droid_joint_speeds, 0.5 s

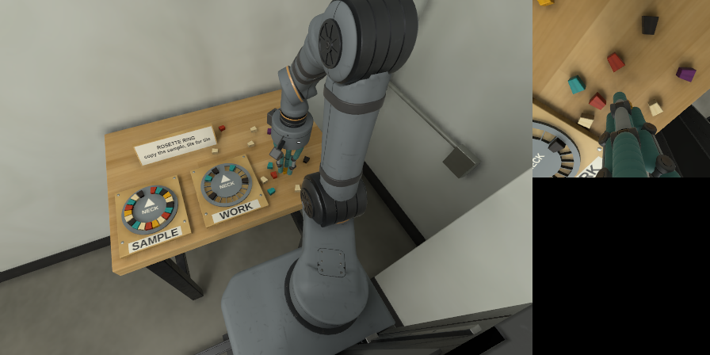R joints 29 -25 4 142 -8 41 -10, 412 -82 54, 0 2 -100, -10 -99 -2, 17. Torso joints 679. Base. Head -22 56. Camera 6 142 681, 52 -21 -83, -37 -93 0

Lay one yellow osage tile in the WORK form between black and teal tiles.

[-0.42, -0.10, 0.00, -0.11, 0.15, 0.09, 0.30, 0.91, 0.000, 0.000, 0.000, 0.000, 0.00, 0.00]
